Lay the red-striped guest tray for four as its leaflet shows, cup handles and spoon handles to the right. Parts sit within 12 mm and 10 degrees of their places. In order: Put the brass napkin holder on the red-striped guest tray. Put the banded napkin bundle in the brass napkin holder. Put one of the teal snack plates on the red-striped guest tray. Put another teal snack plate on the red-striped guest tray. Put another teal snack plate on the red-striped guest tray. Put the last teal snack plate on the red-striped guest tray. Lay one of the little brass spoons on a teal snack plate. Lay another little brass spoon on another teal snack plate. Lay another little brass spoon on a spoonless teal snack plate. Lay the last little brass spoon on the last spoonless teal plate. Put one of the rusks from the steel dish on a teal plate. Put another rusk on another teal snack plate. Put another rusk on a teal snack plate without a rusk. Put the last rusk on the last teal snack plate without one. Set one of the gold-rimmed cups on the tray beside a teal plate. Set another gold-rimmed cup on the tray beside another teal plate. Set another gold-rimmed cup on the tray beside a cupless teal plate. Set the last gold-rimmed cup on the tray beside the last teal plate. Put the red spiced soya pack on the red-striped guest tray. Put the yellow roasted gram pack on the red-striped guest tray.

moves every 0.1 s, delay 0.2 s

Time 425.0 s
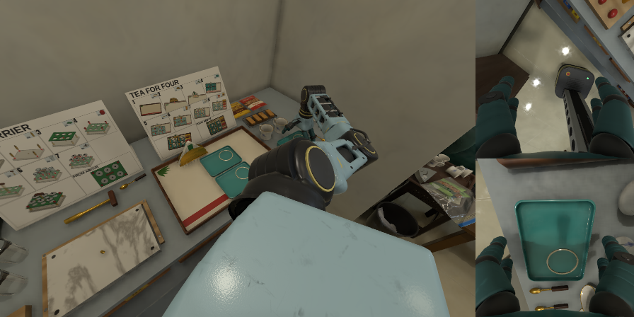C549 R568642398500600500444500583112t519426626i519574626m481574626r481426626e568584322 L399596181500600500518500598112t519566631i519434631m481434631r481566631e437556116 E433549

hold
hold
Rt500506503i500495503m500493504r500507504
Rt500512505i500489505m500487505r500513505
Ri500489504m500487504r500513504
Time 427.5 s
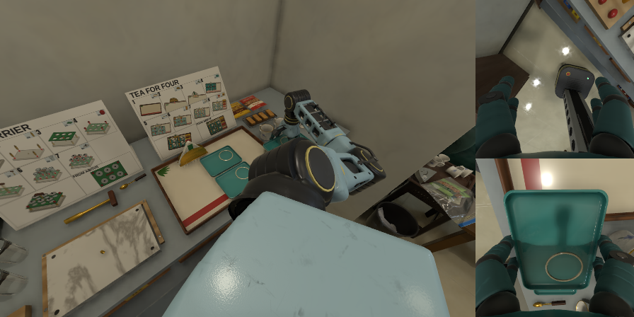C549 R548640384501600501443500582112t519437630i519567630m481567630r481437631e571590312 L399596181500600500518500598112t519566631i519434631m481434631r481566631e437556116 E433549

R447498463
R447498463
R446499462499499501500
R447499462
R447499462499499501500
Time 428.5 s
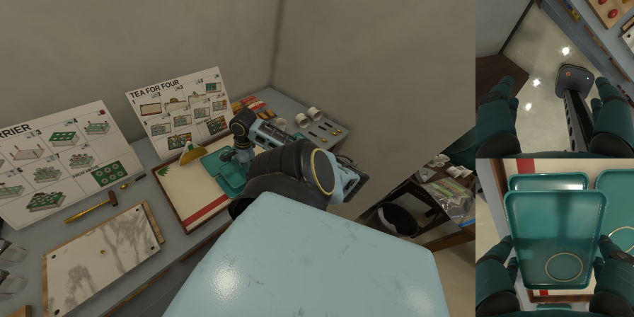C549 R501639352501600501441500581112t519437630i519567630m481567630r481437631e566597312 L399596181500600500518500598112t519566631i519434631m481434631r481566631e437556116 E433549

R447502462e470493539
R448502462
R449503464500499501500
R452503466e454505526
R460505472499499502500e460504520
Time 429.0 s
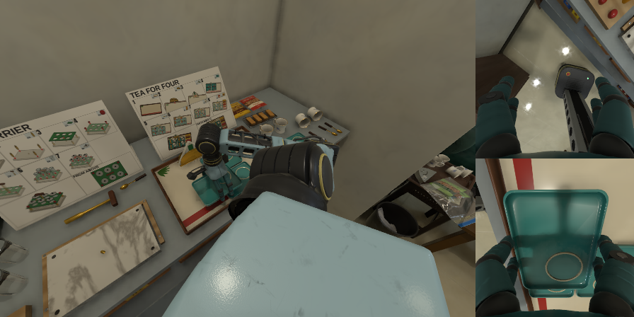C549 R478641335502600501440500580112t519437630i519567630m481567630r481437631e554594328 L399596181500600500518500598112t519566631i519434631m481434631r481566631e437556116 E433549

R469507479499499502500e469505511
R482506488
R492502494
hold
hold
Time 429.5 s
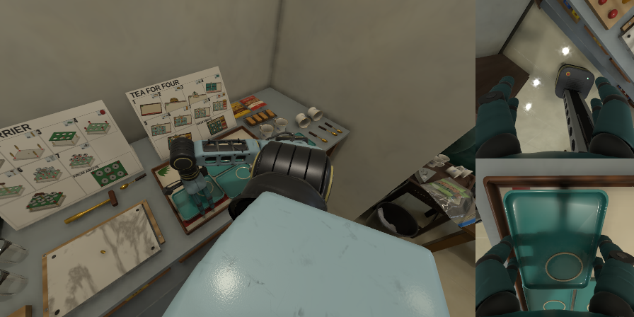C549 R463644325501600501439500579112t519437630i519567630m481567630r481437631e538597336 L399596181500600500518500598112t519566631i519434631m481434631r481566631e437556116 E433549

Rt499519504i500470506m500463505r500528504
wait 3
R501499500
hold
hold
R501507500
R502514500
R502516500
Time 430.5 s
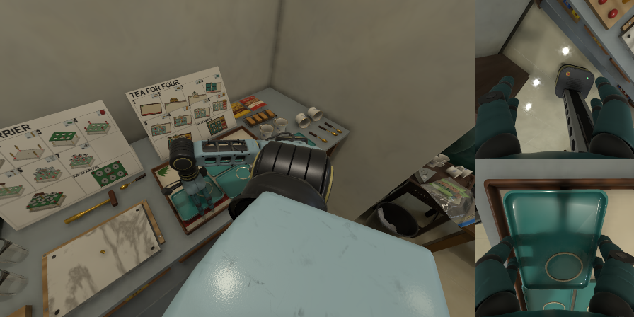C549 R463644325500600500439500579112t518437630i519567630m481567630r481436631e538597336 L399596181500600500518500598112t519566631i519434631m481434631r481566631e437556116 E433549

R502512500
R501507500
Rt500514504i500478506m500472506r500521505
Rt500505501i500493502m500491503r500507502
Rt500499500i500501500m500501500r500499500
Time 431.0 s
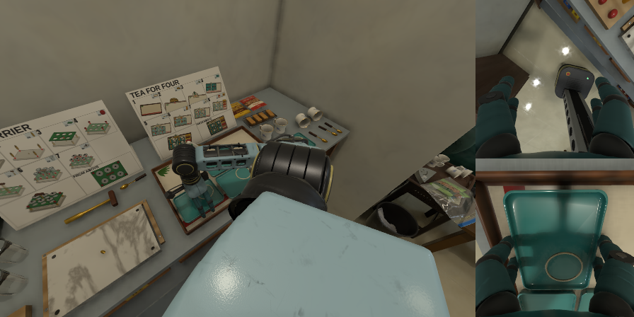C549 R463650325500600500439500579112t518437630i519567630m481567630r481436631e539598335 L399596181500600500518500598112t519566631i519434631m481434631r481566631e437556116 E433549

Rt500497500i500503499m500503499r500497500
Rt500496500i500505498m500505498r500496499
Rt500494498i500505497r500495498
Rt500496499i500502499m500502500r500497499
Rt500499500i500498501m500499501
R501500500499500500500m500498501
R500497500496500498500m500498501r500501500
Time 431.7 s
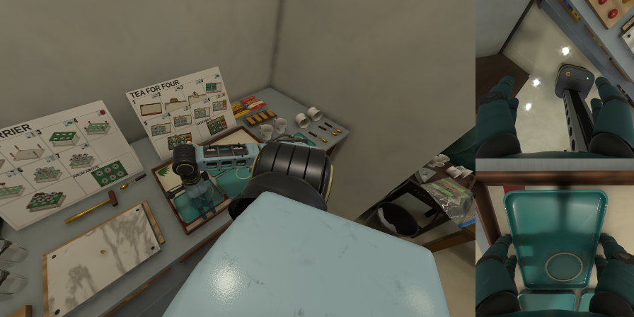C549 R463649325500600500439500579112t518429629i519573627m481572628r481430629e539598335 L399596181500600500518500598112t519566631i519434631m481434631r481566631e437556116 E433549

R500494500493500495500
R499492501490500493500
R500492501490500492500e485499506
R503494498492500494500e490495508
R506496493495500496500e498492508
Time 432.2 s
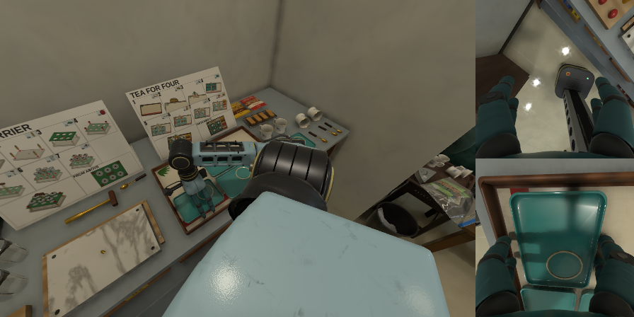C549 R463648325506599491439511578112t518430629i519570629m481570629r481431629e536599335 L399596181500600500518500598112t519566631i519434631m481434631r481566631e437556116 E433549

R508498490
R509499490m500499500
Ri500499501
Rm500498500
Ri500498501
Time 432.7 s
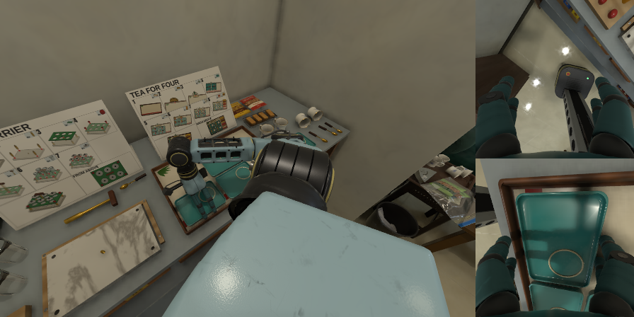C549 R465646322511598486440518578112t518430629i519570629m481570629r481431629e535596337 L399596181500600500518500598112t519566631i519434631m481434631r481566631e437556116 E433549

R501500499m500498501
hold
R501498499
R500489501i500498501e497491507
R501480504500501500500e499482512
R514478514501501500500i500499500
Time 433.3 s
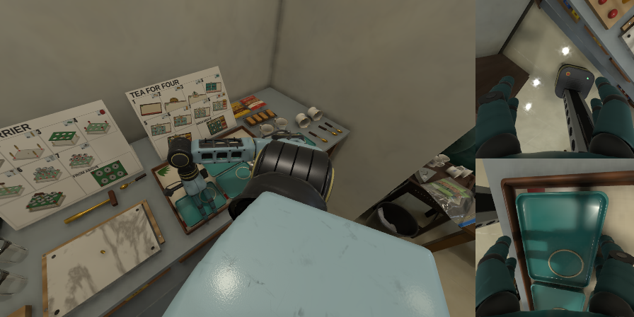C549 R466646322511598486440518578112t518430629i519570629m481570629r481431629e536596337 L399596181500600500518500598112t519566631i519434631m481434631r481566631e437556116 E433549

R530482524501501501500t500496497i500505497m500505497r500495497
R543489531502501501500e546464500
R549493534502500502500r500496498e550485482
R552497536502501501500
R555499539503501501500
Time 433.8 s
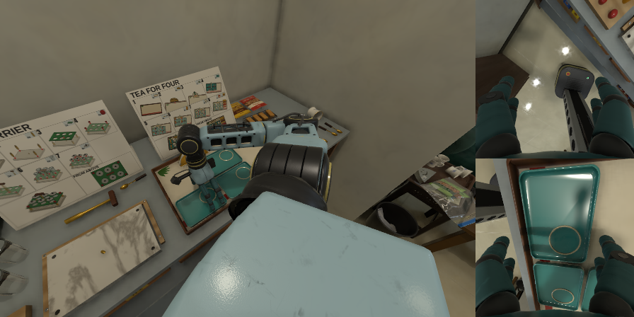C549 R474639329510599486441517579112t518427627i519572628m481572628r481428627e545583341 L399596181500600500518500598112t519566631i519434631m481434631r481566631e437556116 E433549

R557500540504501500500
R558500540504501500500
R558500540
R558501540503502499500
R557501539503502500500
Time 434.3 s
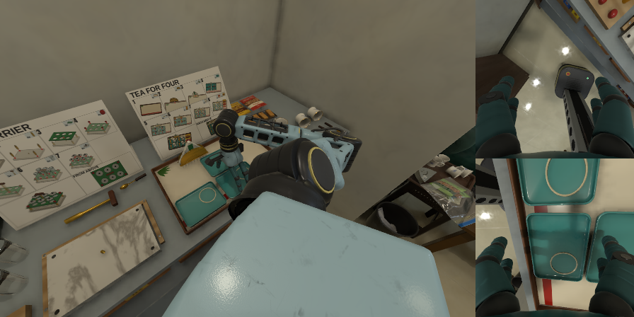C549 R496638346505599489441512580112t518426626i519574627m481574626r481426627e565586325 L399596181500600500518500598112t519566631i519434631m481434631r481566631e437556116 E433549

R557501539504501500500e512504476
R557502539503501500500e508505481
R557502539503501500500
R556503538503502501500
R556503539e499505496
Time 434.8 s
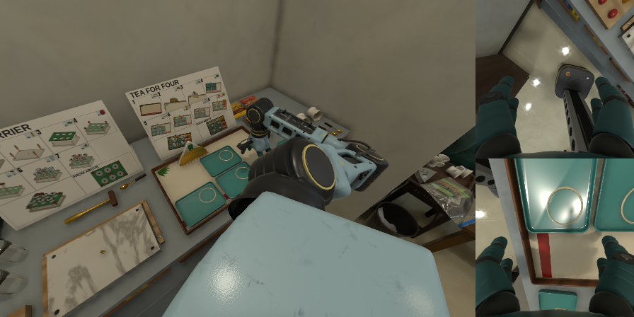C549 R521638364504600493442508581112t518426626i519574627m481574626r481426627e572587313 L399596181500600500518500598112t519566631i519434631m481434631r481566631e437556116 E433549

R556504538503501501500e496506501
R556504538503501500500
R554506537503501500500
R552507535503501500500
R544510530503501500500e490502514
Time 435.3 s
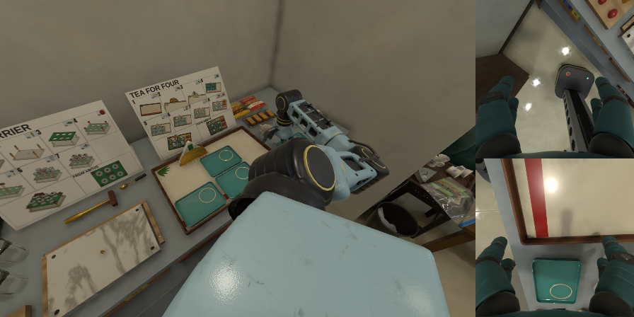C549 R545639382501600497443503582112t518426626i519574627m481574626r481426627e572588313 L399596181500600500518500598112t519566631i519434631m481434631r481566631e437556116 E433549

R535512522503501500500e490505511
R521510512
R510506504
hold
hold
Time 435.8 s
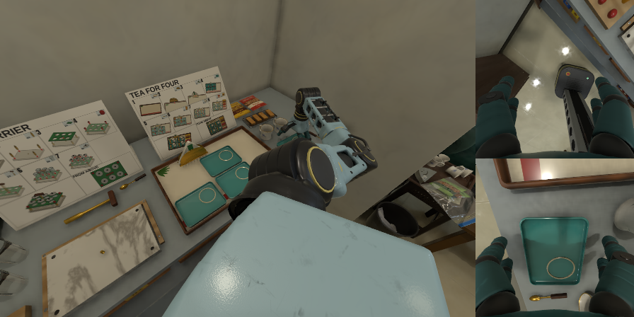C549 R562642395499600500444500583112t518426626i519574627m481574626r481426627e568588319 L399596181500600500518500598112t519566631i519434631m481434631r481566631e437556116 E433549

hold
hold
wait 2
R500500499
hold
hold
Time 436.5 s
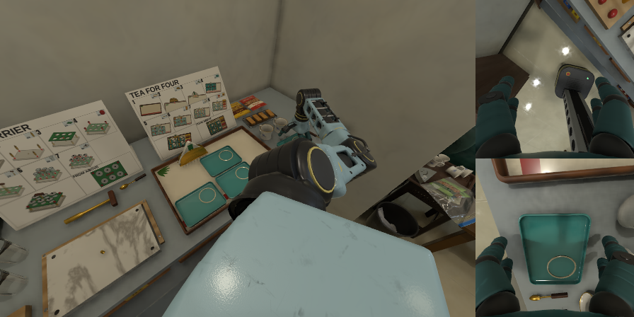C549 R563643395500600500444500583112t518426626i519574627m481574626r481426627e568588319 L399596181500600500518500598112t519566631i519434631m481434631r481566631e437556116 E433549

R505507503
R509514506
R509520506
R505520503
R502514501
hold
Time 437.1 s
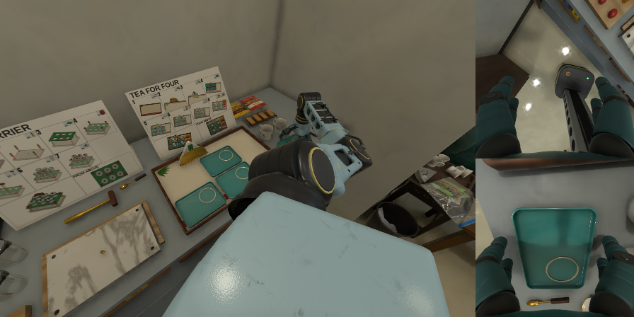C549 R566648397500600500444500583112t518426626i519574627m481574626r481426627e566588320 L399596181500600500518500598112t519566631i519434631m481434631r481566631e437556116 E433549

hold
Rt500506504i500493504m500495504r500507504
Rt500512505i500487505m500489505r500513505
Rt500512504i500487504m500488504
Rt500512502i500489502m500486502r500511502
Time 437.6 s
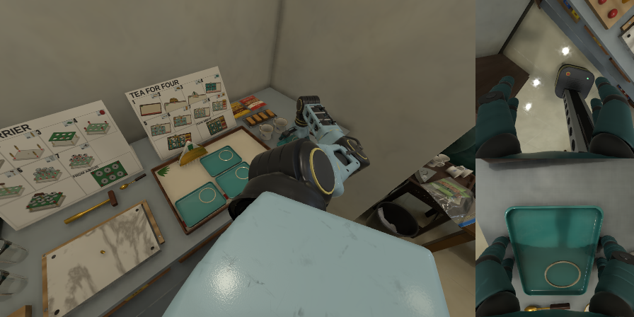C549 R566651397500600500444500583112t518429628i519571628m481572628r481429628e566589321 L399596181500600500518500598112t519566631i519434631m481434631r481566631e437556116 E433549

Rt500505502i500492503m500497502r500507503
Rt500511504i500481506m500486505r500518505
Rt500518505i500470507m500475507r500528506
Rt500521505i500467506m500471506r500531505
Ri500467506m500472506r500531505
Ri500468506
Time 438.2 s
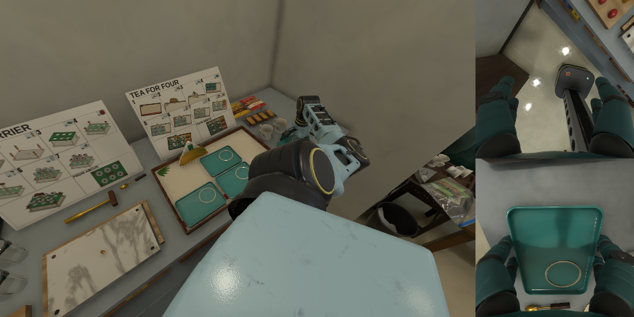C549 R566651397500600500444500583112t518435631i519566630m481566630r481435631e566589321 L399596181500600500518500598112t519566631i519434631m481434631r481566631e437556116 E433549

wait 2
R499490497
R496480492
R489473479
R482473464
R473478451
R466483446
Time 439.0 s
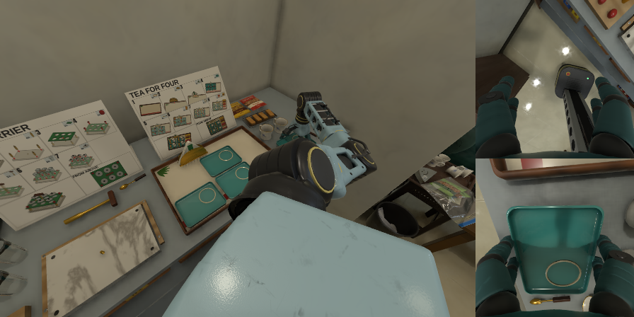C549 R563645392500600500444500583112t518436631i519566630m481566630r481436631e568589317 L399596181500600500518500598112t519566631i519434631m481434631r481566631e436556116 E433549

R461488445499499501500
R457491447
R453493450498499501500
R451495452
R448496455499499501500e498507485
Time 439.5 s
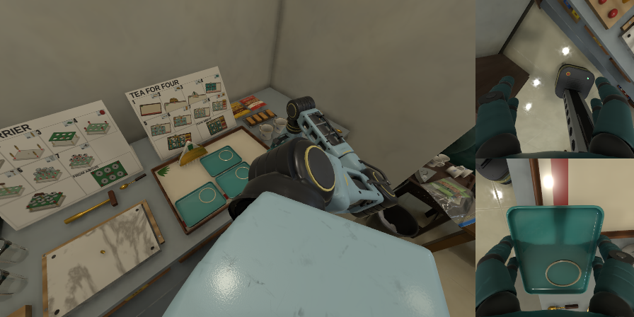C549 R548638370500600501444499583112t518436631i519566630m481566630r481436631e573594300 L399596181500600500518500598112t519566631i519434631m481434631r481566631e436556116 E433549

R445496458499498501500
R442497462
R440497466
R438498471499499501500e489507524
R436498475e489500537
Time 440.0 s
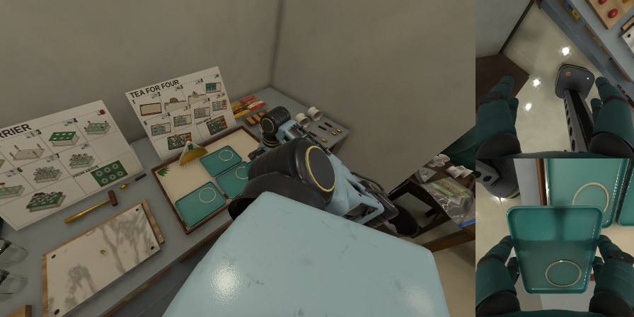C549 R524637351501600501442500582112t518436631i519566630m481566630r481436631e572598294 L399596181500600500518500598112t519566631i519434631m481434631r481566631e437556116 E433549

R435499479e488490553
R433500483499499501500e483483565
R433501487i500467506m500472506r500529505e473478571
R432501490499498501500e461477571
R432501495e451478565
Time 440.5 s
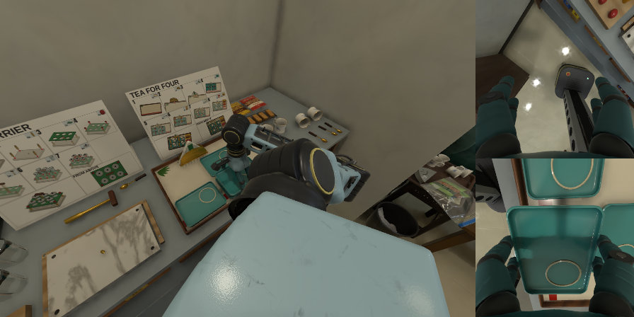C549 R495637341501600500441500581112t518436631i519566630m481566630r481436631e566597312 L399596181500600500518500598112t519566631i519434631m481434631r481566631e437556116 E433549

R433501500e443483554
R434502506e439493539
R435503510e438508522
R436505514
R439507515500499502500
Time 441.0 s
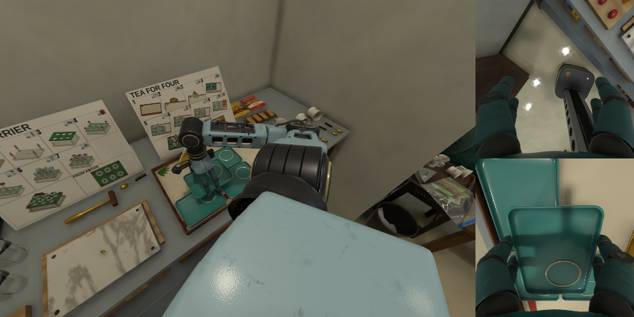C549 R465639340502600500440501580112t518436631i519566630m481566630r481436631e544589339 L399596181500600500518500598112t519566631i519434631m481434631r481566631e437556116 E433549

R448509514501498502500
R461511511
R478508507
hold
hold
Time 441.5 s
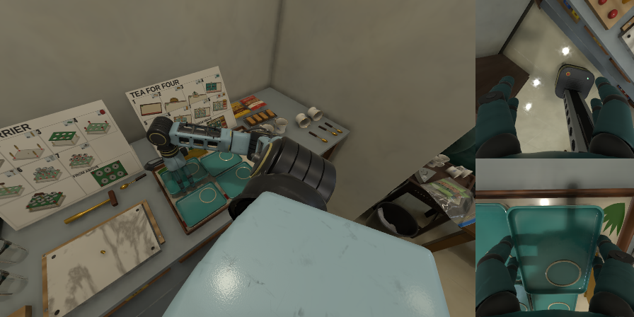C549 R443643346501600499439501579112t518436631i519566630m481566630r481436631e519596340 L399596181500600500518500598112t519566631i519434631m481434631r481566631e438555116 E433549

hold
hold
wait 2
R501498500
R501498501
hold
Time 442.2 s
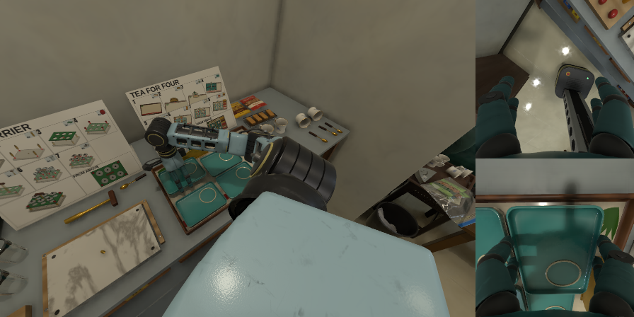C549 R441644347500600500439500579112t518436631i519566630m481566630r481436631e517597339 L399596181500600500518500598112t519566631i519434631m481434631r481566631e437555116 E433549

hold
hold
R502506499
R502513499
R502516499
R501513500
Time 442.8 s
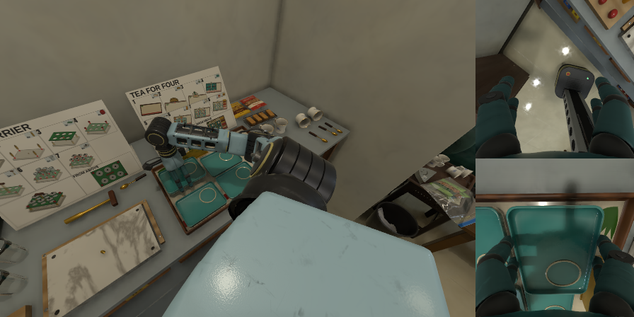C549 R441644347500600500439500579112t518436631i519566630m481566630r481436631e517597339 L399596181500600500518500598112t519566631i519434631m481434631r481566631e437555116 E433549

R501507500
R501503499t500514504i500475506m500479506r500521505
Rt500505501i500492502m500493502r500507502
Rt500499500i500501500m500501500r500499500
Rt500497500i500503499m500503499r500497500
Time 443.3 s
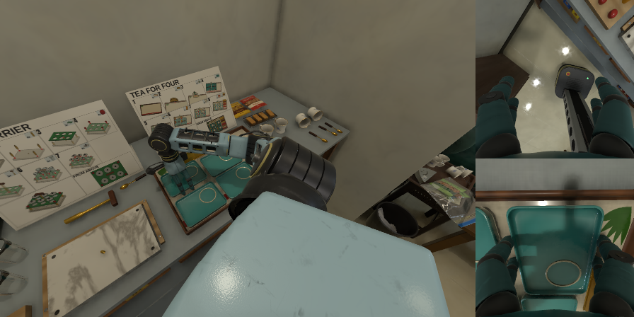C549 R441649347500600500439500579112t518436631i519566630m481567630r481436631e517598338 L399596181500600500518500598112t519566631i519434631m481434631r481566631e437555116 E433549

R501499500t500495499i500504498m500504498r500495499
hold
Ri500502499
R500498500497500498500i500500501m500499500r500499499
R500496501494500496500i500499501
R500494501492500494500
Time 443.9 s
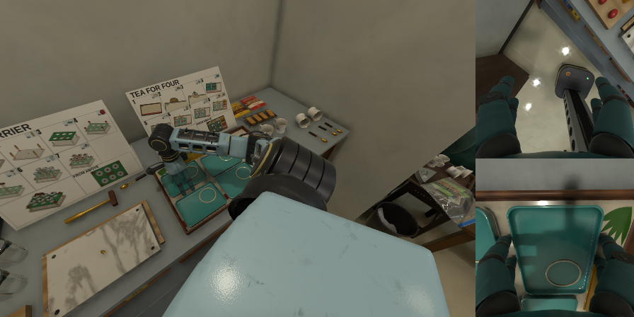C549 R441649347500600500439500579112t518430629i519571628m481572628r481430630e517598338 L399596181500600500518500598112t519566631i519434631m481434631r481566631e437555116 E433549

R501493500493500494500m500499501
R503494497495500496500i500499500
R505496493497500498500
R507498492498500499500r500501500
R507499492
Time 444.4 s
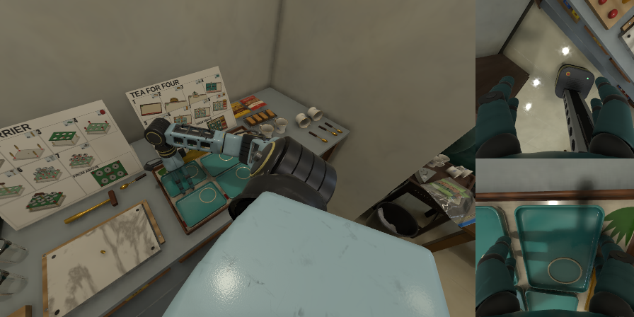C549 R442647347508599490440513579112t518430629i519570629m481570629r481430629e513598338 L399596181500600500518500598112t519566631i519434631m481434631r481566631e438555116 E433549

R505500494
hold
Rm500498501
Ri500499501
Rm500497501
R501498500i500498501
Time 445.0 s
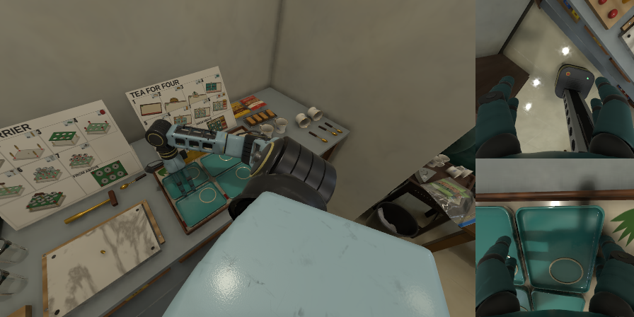C549 R444647344508599489440514579112t518430629i519571629m481571629r481431629e514598338 L399596181500600500518500598112t519566631i519434631m481434631r481566631e437555116 E433549

R500490501
R498481501m500497501e495491506
R491475490501499500500i500499500e491486509
R484473478502499501500i500501500m500501500e485484510
R475473465502498502500i500501500e477484508
R469473460502498502500t500508502i500495502m500496502r500503502e470484505
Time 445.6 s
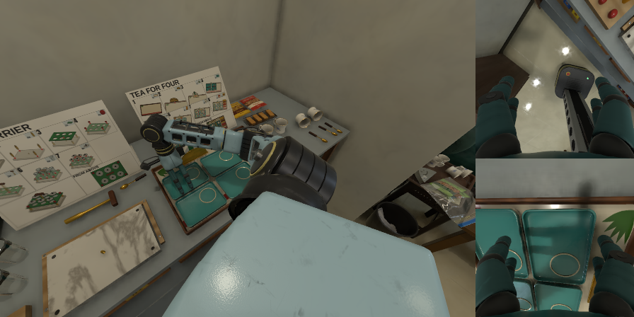C549 R441641343508599490439513578112t518430629i519569629m481568630r481431629e513596340 L399596181500600500518500598112t519566631i519434631m481434631r481566631e437555116 E433549

R464473460502498502500t500514502i500487502m500488502r500510502e462484501
R461472463502498502500i500487501m500488501e458482498
R457471469502498503500t500512500i500487500m500487500r500513501e454479495
R453471477503498503500t500511500i500489500m500489500r500512500e453475492
R450475491503498503500t500511500i500488500m500488500r500512500e453477487
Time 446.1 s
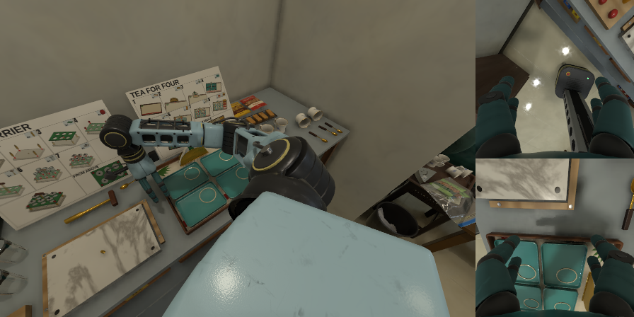C549 R426629326506600494436508577098t518443631i519558631m481559631r481439631e500589342 L399596181500600500518500598112t519566631i519434631m481434631r481566631e437556116 E433549

R448481505503498504500t500511500i500488500m500488500r500511500e456480483
R453494521503498504500t500511500i500488500m500488500r500512500e464484483
R460507534503498504500t500511500i500488500m500488500r500512500
R472522543503498504500t500511500i500488500m500488500r500512500
R481533545503498504500t500512500i500488500m500488500r500512500
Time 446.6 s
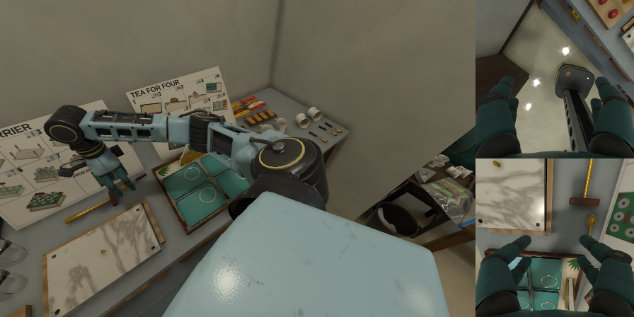C549 R404621326503600498434503575065t519460631i519541631m481542631r481457631e480579336 L399596181500600500518500598112t519566631i519434631m481434631r481566631e438555116 E433549

R490541542504498504500t500512500i500488500m500488500r500512500
R495544536504498504500t500513500i500488500m500488500r500512500
R499540529t500506500i500488500m500488500r500512500
R501532522503499503500t500506500i500494500m500494500r500508500
R502519513502499502500i500495500m500494500r500506500
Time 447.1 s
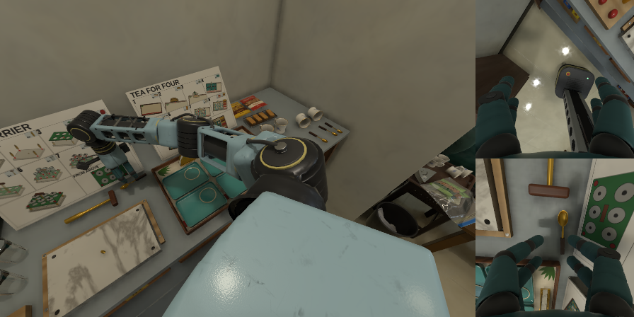C549 R396636344499600502432498573029t519479632i519524631m481525631r481474631e473578331 L399596181500600500518500598112t519566631i519434631m481434631r481566631e438555116 E433549

Rt500503499i500497499m500497499r500503499
Rt500506498i500490497m500490497r500509497
Rt500500499i500499500m500499500r500502500
Rt500499501
R502501501t500497501
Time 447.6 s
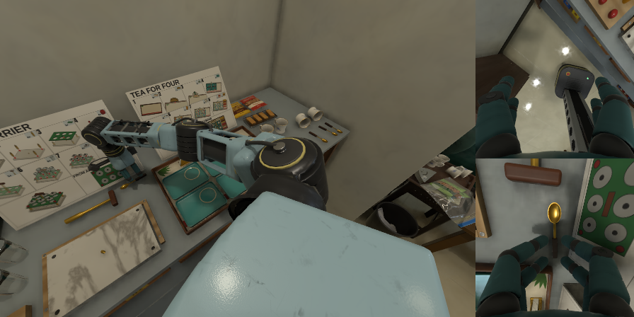C549 R396643348497600504431495572014t519485630i519515630m481515630r481484630e473580329 L399596181500600500518500598112t519566631i519434631m481434631r481566631e438555116 E433549

R505507505
R509513509500500501500
R509518509
R507519506
R504514503
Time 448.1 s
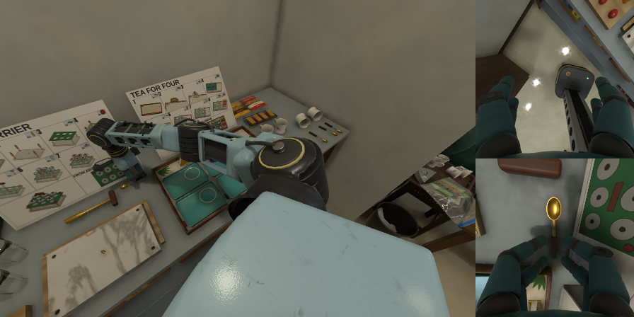C549 R398646350496600504431495572019t519482631i519517631m481517631r481482631e474581330 L399596181500600500518500598112t519566631i519434631m481434631r481566631e438555116 E433549

hold
hold
Rt500505500i500495500m500495500r500505500
hold
Ri500495500m500495500
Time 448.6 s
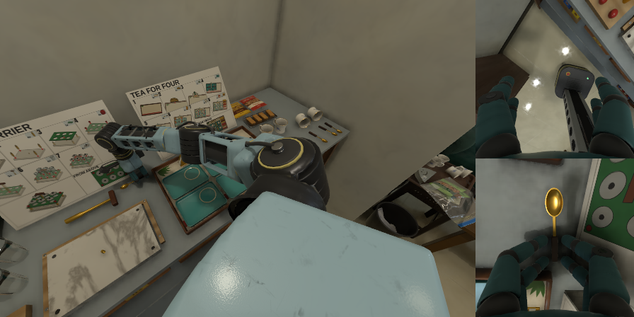C549 R399650352496600504431495572018t519483631i519517631m481517631r481483631e474583329 L399596181500600500518500598112t519566631i519434631m481434631r481566631e438555116 E433549

Rt500505500i500495500m500495500r500505500
Rt500505500i500495500m500495500
Rt500502500i500497500m500495500r500505500
Rt500502499i500495498m500496498r500504499
Rt500504498i500492496m500493496r500506497
hold
